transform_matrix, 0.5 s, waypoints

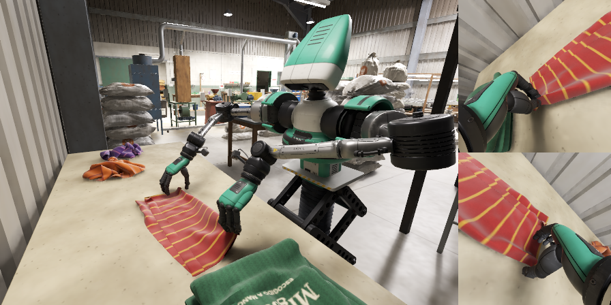R 548 -239 844, 1 0 -100, 99 15 1, 70, tips 15 4 124, 21 89 125, 4 89 125, -13 90 122, -28 92 108. L 506 143 892, 0 0 -100, -99 -16 0, 0, tips 15 -39 125, 21 -52 126, 6 -52 126, -13 -47 122, -27 -49 109. Base. Camera 771 614 1268, -46 -84 -29, -88 48 1
right matrix: -0.151 0.989 0.006 0.548 0.989 0.151 0.000 -0.239 -0.001 0.006 -1.000 0.844; gripper: 0.070; thumb: 0.015 0.004 0.124; index: 0.021 0.089 0.125; middle: 0.004 0.089 0.125; ring: -0.013 0.090 0.122; little: -0.028 0.092 0.108
left matrix: 0.161 -0.987 0.003 0.506 -0.987 -0.161 0.002 0.143 -0.001 -0.003 -1.000 0.892; gripper: 0.000; thumb: 0.015 -0.039 0.125; index: 0.021 -0.052 0.126; middle: 0.006 -0.052 0.126; ring: -0.013 -0.047 0.122; little: -0.027 -0.049 0.109
base: 0.000 0.000 0.000

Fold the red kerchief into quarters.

right matrix: -0.151 0.989 0.007 0.545 0.989 0.151 0.000 -0.235 -0.001 0.007 -1.000 0.830; index: 0.021 0.090 0.125; middle: 0.004 0.090 0.125; little: -0.028 0.091 0.108
left thumb: 0.021 -0.079 0.103; index: 0.018 -0.029 0.114; middle: 0.005 -0.039 0.120
